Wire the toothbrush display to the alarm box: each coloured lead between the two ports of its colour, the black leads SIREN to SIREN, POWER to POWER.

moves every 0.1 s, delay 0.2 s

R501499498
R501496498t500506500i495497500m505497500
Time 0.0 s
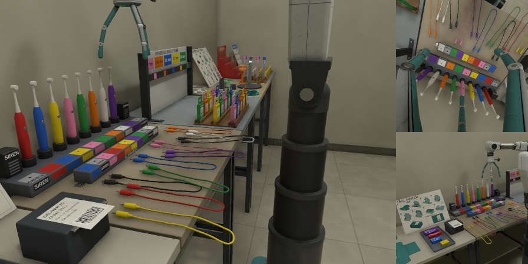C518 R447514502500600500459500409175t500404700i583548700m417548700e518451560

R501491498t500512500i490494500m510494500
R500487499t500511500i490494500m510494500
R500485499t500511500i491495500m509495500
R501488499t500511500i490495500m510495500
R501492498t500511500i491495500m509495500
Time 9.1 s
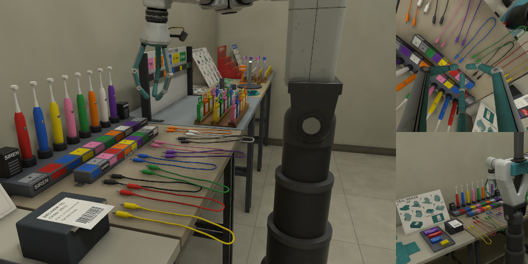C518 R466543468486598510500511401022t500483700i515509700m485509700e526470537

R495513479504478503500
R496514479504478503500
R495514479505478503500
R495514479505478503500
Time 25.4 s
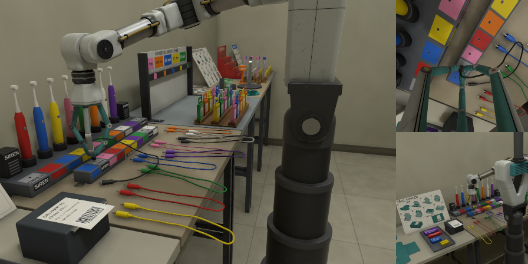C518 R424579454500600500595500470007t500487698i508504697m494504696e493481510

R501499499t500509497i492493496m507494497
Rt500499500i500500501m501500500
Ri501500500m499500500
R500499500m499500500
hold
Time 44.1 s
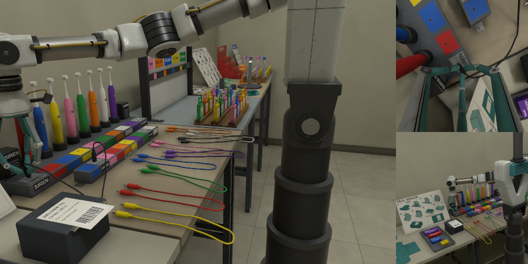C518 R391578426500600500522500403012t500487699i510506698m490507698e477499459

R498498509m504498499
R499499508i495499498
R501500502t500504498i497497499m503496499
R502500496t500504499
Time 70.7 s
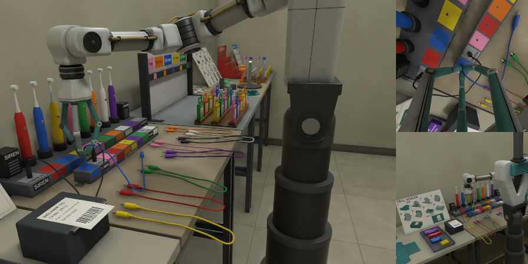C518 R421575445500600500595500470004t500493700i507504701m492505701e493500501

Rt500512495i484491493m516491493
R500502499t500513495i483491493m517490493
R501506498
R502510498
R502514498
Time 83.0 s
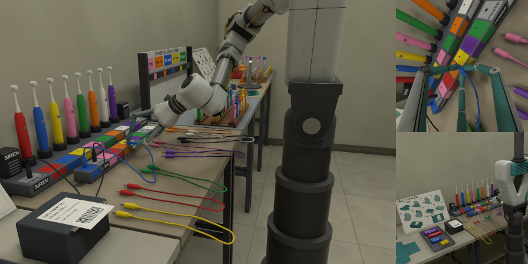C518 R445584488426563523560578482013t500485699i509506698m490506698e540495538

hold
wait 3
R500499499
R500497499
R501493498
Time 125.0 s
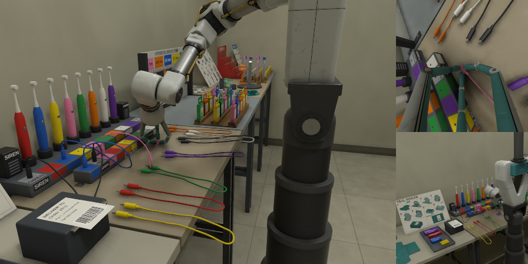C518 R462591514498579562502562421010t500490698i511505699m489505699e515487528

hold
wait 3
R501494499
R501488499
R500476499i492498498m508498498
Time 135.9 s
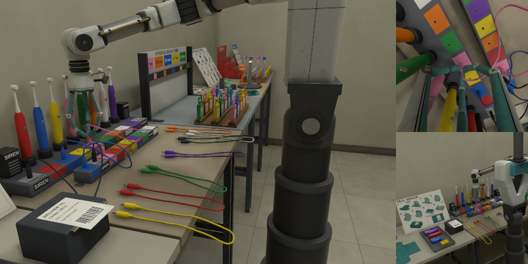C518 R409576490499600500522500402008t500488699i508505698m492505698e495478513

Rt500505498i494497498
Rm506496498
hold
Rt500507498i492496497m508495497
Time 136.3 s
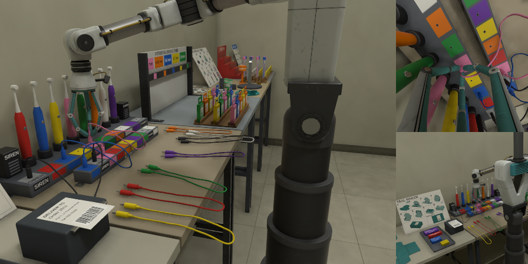C518 R410576491500600500522500402009t500488699i508505698m491505698e496478514

R501500498t500510497i488493496m513493496
R501501497t500511496i487493495m513492495
R500502497
R501504497m513492495
R501505498
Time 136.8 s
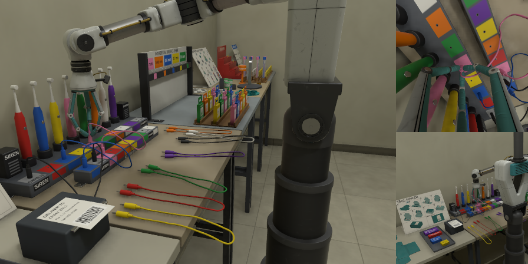C518 R410576490500600500522500402008t500489698i508505698m492505698e496478514

R502506498
R502505499
R502505499
R502505499
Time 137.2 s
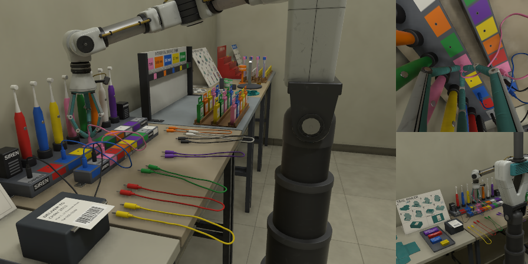C518 R410577490500600500522500402008t500489698i508505698m492506698e496479513

hold
hold
R502501499t500508498i489493496m511493496
R502499499t500503499i496497498m504496498
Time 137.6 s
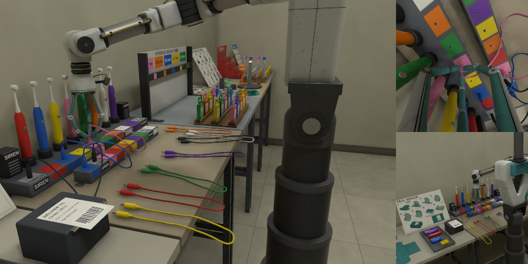C518 R410577490499600500522500402008t500489698i508505698m492506698e496479513

R501498500t500497501i503502501m497501501
R500499500t500495501i506503501m494503501
Rt500495501i506504501m494503501
R500498499t500497501i504502501
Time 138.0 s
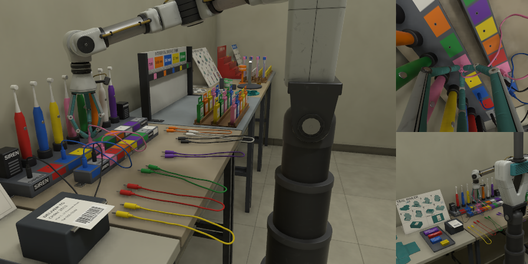C518 R410577490500600500522500402012t500487699i510506698m490506699e496479513

R500494499500500500500t500500501m499500500
R501491499t500501500i500500501
R501491499i499500500
R501492499
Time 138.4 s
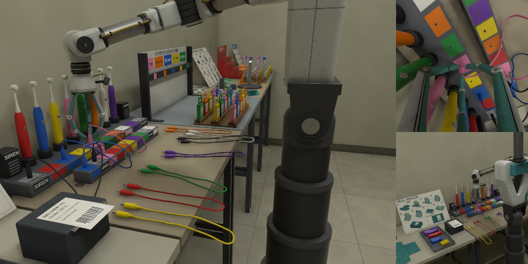C518 R410576490500600500522500402021t500483700i515509700m485509699e496478513

hold
hold
hold
Rt500505500i496497500m504498500
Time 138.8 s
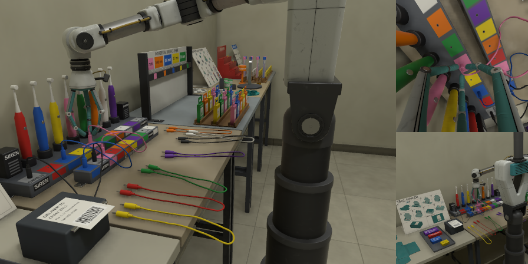C518 R410575490500600500522500402021t500484700i514509700m485509699e496478514

hold
Rt500505500i496497500m504498500
Rt500505500i496498500m504498500
Rt500505500i496498500m504498500
Rt500505500i495498500m504498500
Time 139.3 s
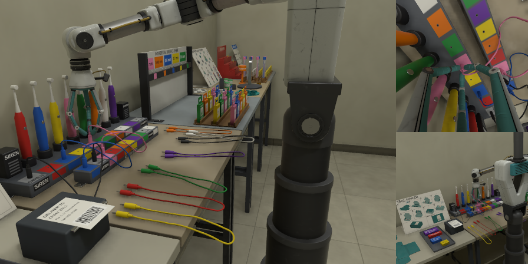C518 R410575490500600500522500402008t500491700i509505700m490506699e496478514

Rt500501500i499500500m504498500
Rt500502499i497498499m502499499
Rt500507497i491494496m507495497
Rt500510497i488493495m510494496
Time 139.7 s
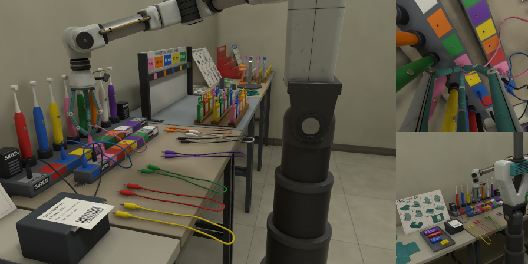C518 R410575490500600500522500402004t500493700i508505700m493505699e496478514

Rt500509497
hold
R501501498
R501504498
R502508498e497503497
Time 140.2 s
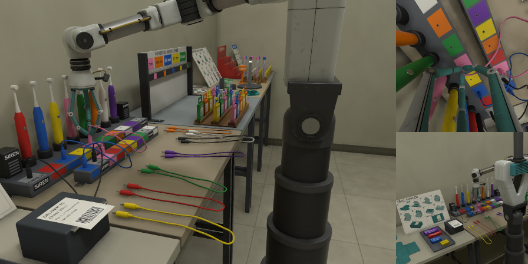C518 R410575490500600500522500402002t500495699i507504700m493504699e496478514

R502512499t500509497i487492495m511493496
R503515499t500510496i486492494m512492495
R503516499t500511496i485491494m514492494
R503517499i485491494
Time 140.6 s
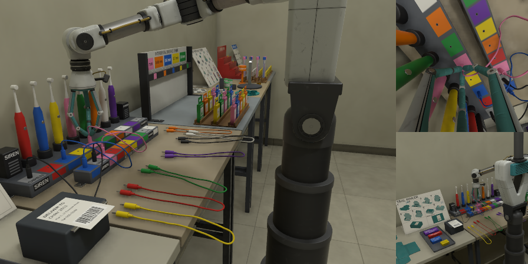C518 R409575490499600500522500402001t500495699i507504699m493504699e495478513

R503518499
hold
hold
R503513498
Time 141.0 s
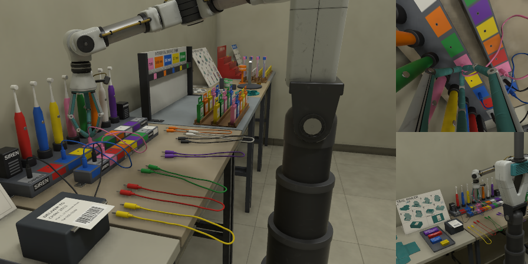C518 R409577490499600500522500402001t500495699i507504699m493504699e495479513

R503509498
R502506498
R502505498
hold
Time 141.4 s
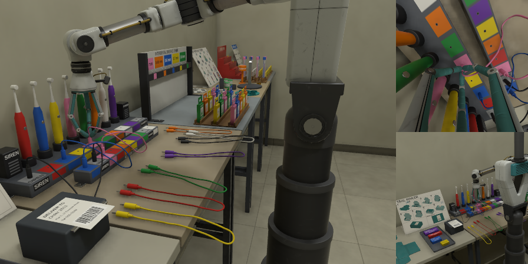C518 R409577490499600500522500402001t500495699i507504699m493504699e495478513

hold
R503502498m513493495
R503499498t500506497i490495496m508495496
R502499498t500496499i500500499m499501499
R502499498t500489500i507504500m493504500
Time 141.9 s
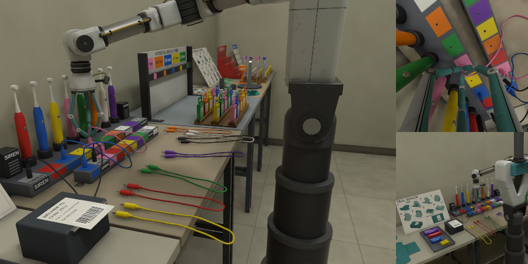C518 R410576490500600500522500402002t500494699i507504699m493504699e495478513

Rt500489501i508505501m492505501
Ri507505501
R501498499t500498501i503502501m498502501
R501497499
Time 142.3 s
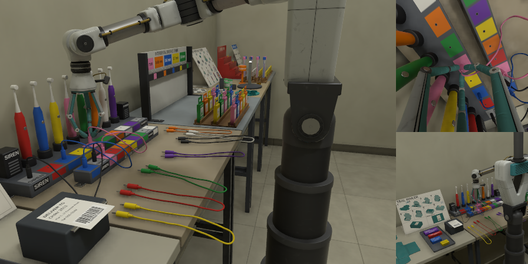C518 R410577490500600500522500402021t500483699i514508699m485508699e496478514

R501492499
R501484498500499501500
R501469498500497502500
R502456499501495503500e507477511
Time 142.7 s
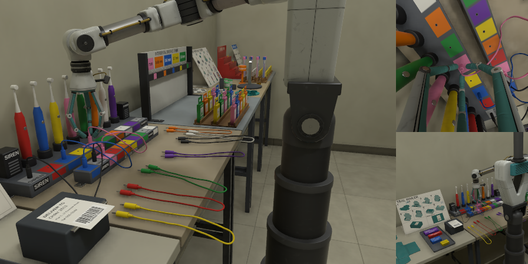C518 R410575490500600500522500402023t500482700i516509700m485509700e496477514

R506444502501493504500
R513442506502490504500
R527452515503487506500
R540468525505484507500
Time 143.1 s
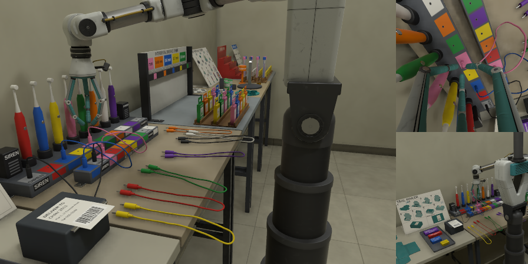C518 R410561491496600501528502404023t500482700i516509700m485509700e501468520

R551485533506482509500
R556495536506481509500e568497542
R557500536507481509500
R557502536507481509500
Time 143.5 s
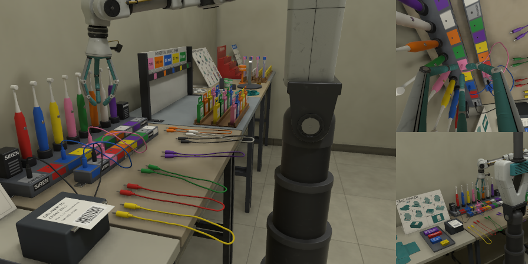C518 R423550500486599505545511412023t500482700i516509700m485509700e521465535

R556503535507481509500
R556503536506481509500
R557503536507481508500
R557504537507481508500
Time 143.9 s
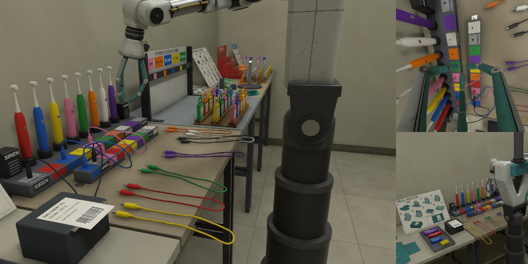C518 R442551514473596509562524425023t500482700i516509700m485509700e548467545

R556504536507481509500
R555506536507481509500
R553512534508482509500
R550520532509482509500
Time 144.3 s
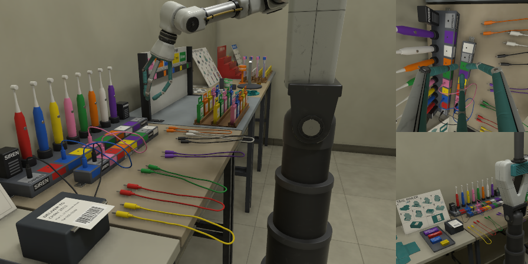C518 R461552527461592509574537444023t500482700i516509700m485509700e579468546

R543530528510482510500
R538538525511482510500
R532542520511484509500
R527541516511485508500
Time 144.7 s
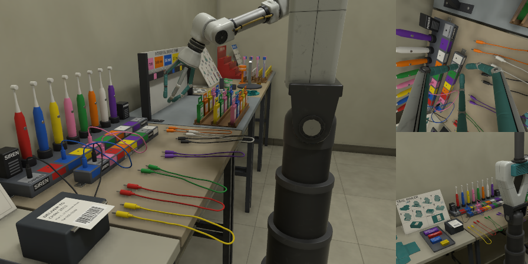C518 R476560538449586508579550465023t500482700i516509700m485509700e601468540

R520533510508489506500
R514523506506492504500
R508512502
hold
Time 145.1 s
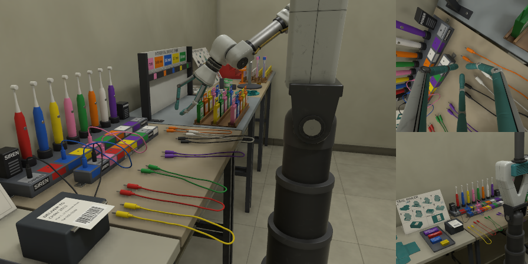C518 R484573544441580509578560485023t500482700i516509700m485509700e606467538

hold
hold
hold
hold
hold
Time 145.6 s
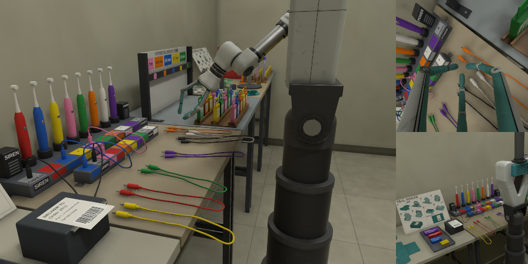C518 R486575544439579509578561488023t500482700i516509700m485509700e606468538

R499498499
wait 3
R497503499500499500500
R493508501
R484516503500498500500e474504510
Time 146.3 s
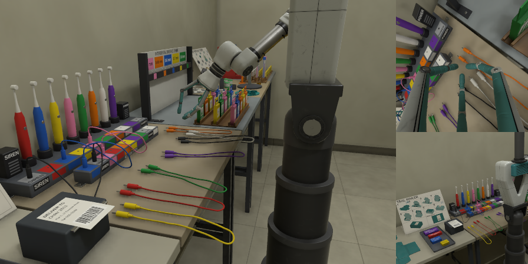C518 R485575545439579509578561488023t500482700i516509700m485509700e605468538

R477523506500498500500e463506513
R474527506501497500500e458508513
R476528505
R481522504500498501500
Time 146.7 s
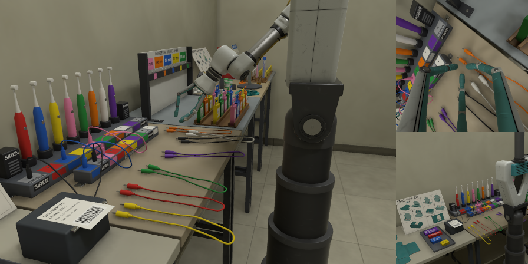C518 R478583546439579508578561490023t500482700i516509700m485509700e595470542

R487516502
R492511501
R494508499
hold
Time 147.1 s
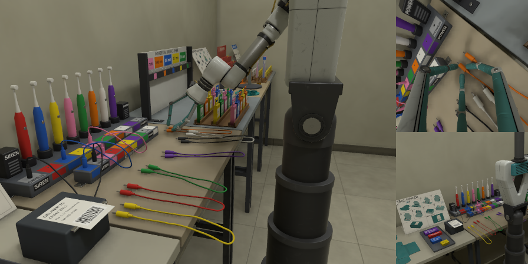C518 R473589548439579507578562491023t500482700i516509700m485509700e585473544

Ri500501500
hold
Rt500504500i497501501m502501501
Rt500506500i496500501m504500501
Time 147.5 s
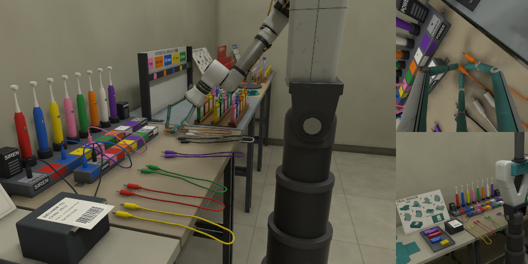C518 R472591548438578507578562491020t500482700i515506699m486507699e584473544

Rt500502499i498501500m501501500
Rt500506498i493498498m507498498
Rt500506498i492498498m507498498
R500498499i493498498m507498498
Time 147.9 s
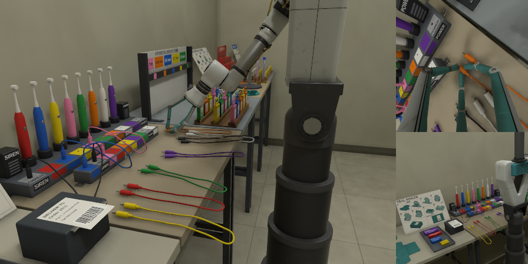C518 R472591548438578507578562491014t500486699i512505699m488505699e584473545

hold
hold
hold
hold
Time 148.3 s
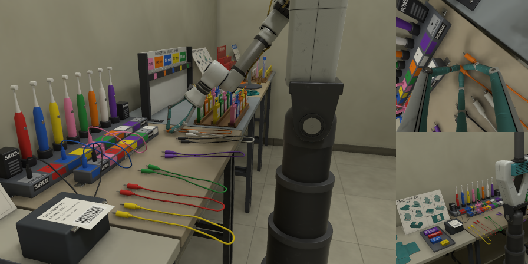C518 R472591548438578506578562491011t500489699i511504699m489505699e584473545

R500497499
R500493499
R501488499
R502477499
R502469496t500501500i492498498m508497498
R499465486501503500500
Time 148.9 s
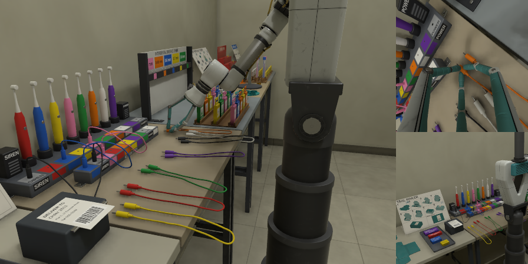C518 R472589548438579506578562491009t500491698i511504699m489505699e586472544

R496469473501506500500m508498498
R488479459501510501500
R482489450501512502500i493499498m507499498
R475498452500512503500t500500499i494500498m506499498
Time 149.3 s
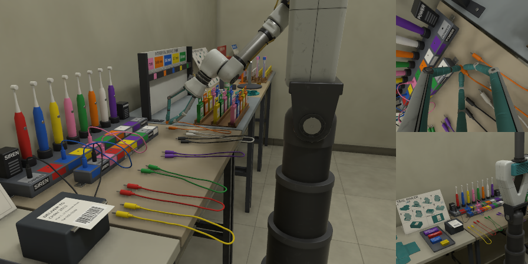C518 R470578541439578511577562487009t500491698i511504699m489505699e589471543

R472503462500510502500t500499500
R474505479500506502500t500500501i492499497m508499497e467512503
R481505492t500502500i494498498m506498498e479509501
R489502500e492506500
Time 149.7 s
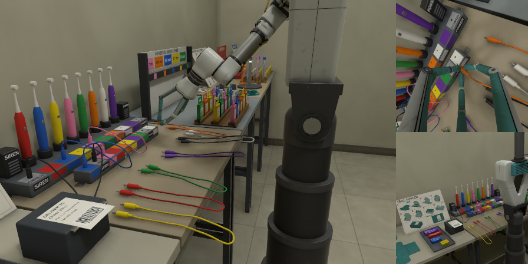C518 R461579528439577518574564478010t500490699i511505699m489505699e576474545

hold
R499499499
Ri493498498
Rm507498498
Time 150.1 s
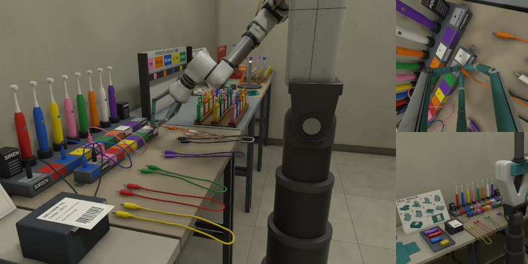C518 R458580528438576519573564477009t500491698i511504699m489505699e573476546

Ri493499498
hold
R502499499
hold
hold
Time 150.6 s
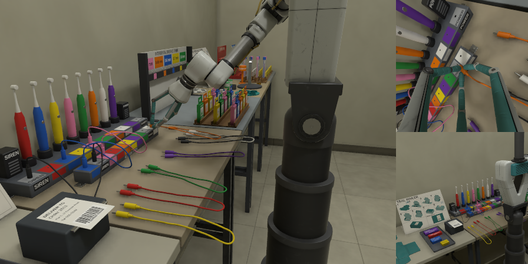C518 R458580528438576519573565477009t500491698i511505699m489505699e573476546

hold
hold
hold
hold
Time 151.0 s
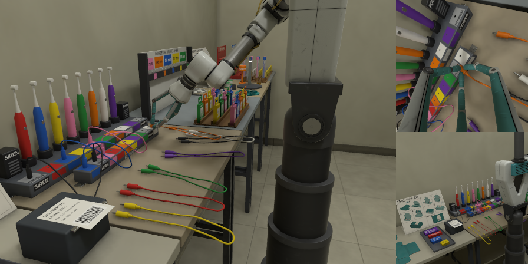C518 R459580528438576519573565477009t500491698i511505699m489505699e573476545

hold
R498501500m507499498
R496503500
R496505500
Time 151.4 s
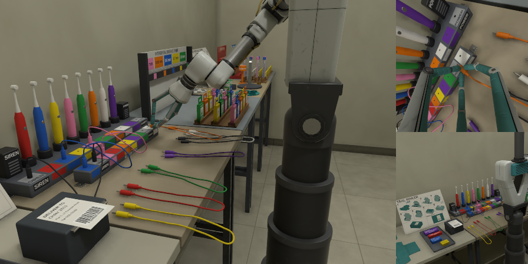C518 R458580528438576519573565477009t500491698i511505699m489505699e573476545

R498505500i494499498m505499498
R501504499t500501500i498500500m502499500
R502503498t500499500i501500500m499500500
R502503498t500498500i501501500m499501500
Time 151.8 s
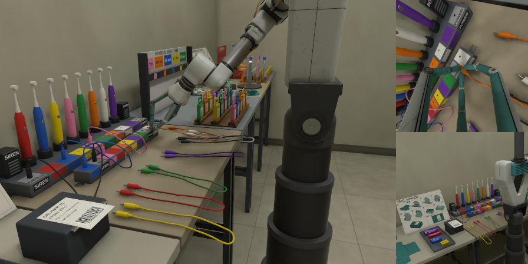C518 R457582529438576519573565477010t500491698i511505699m489505699e572477545

R502503499t500498500i502502500m499502500
R503504499502501504500t500498500m498502500
R504505499503501509500
R504506498505500513500m499500500
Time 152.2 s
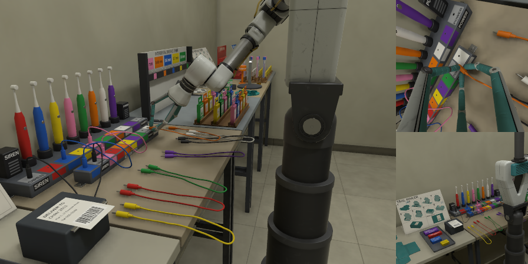C518 R458583529437575519572566478015t500487698i513506700m487507699e572478545

R504505498504500514500
R503504498503499510500m501500500
Rt500502500
hold
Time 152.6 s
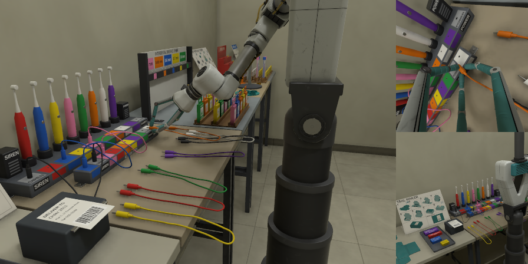C518 R458584529427564523561577481018t500485699i514506700m486507699e573481545

R501500499500500501500t500499500i497500500m502499500
Rt500501500i496499499m503499499
R500500499t500506498i491496497m508496497
Rt500507498
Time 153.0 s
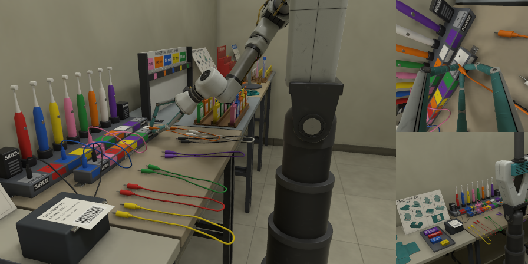C518 R458584529425563523560578482014t500484699i511506699m489506699e573481545

Rt500507498i493496497m506496498
Rt500507498i492495497m507495497
Rt500508498i491494497m509495497
Rt500510497i490494496m510494496
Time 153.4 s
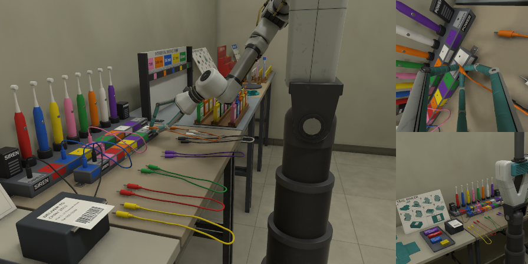C518 R458584529425562523560578482012t500485699i509505698m490506698e573481545

R500499499t500511497i489493495m511494496
R501495499i488493494m512493495
R502490499499500499500
R502482498497502497500
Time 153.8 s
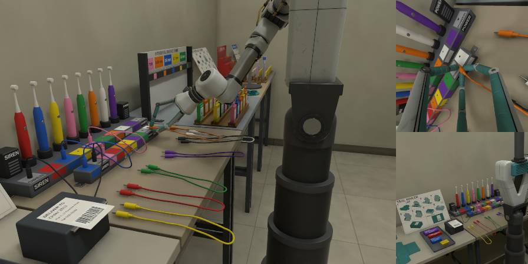C518 R458584529425562523560578482011t500486698i509505698m491505698e573481545

R502473498494505496500
R501463498491509494500
R502455499487511491500
R502450497485513490500
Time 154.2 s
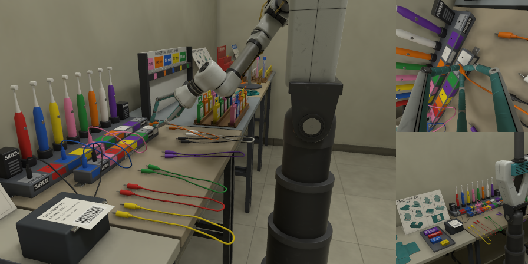C518 R459576529429567523562574474010t500487698i509505698m491505698e577477545

R501450496484513489500
R495459494485514489500
R486469493486515488500
R476482491488516487500
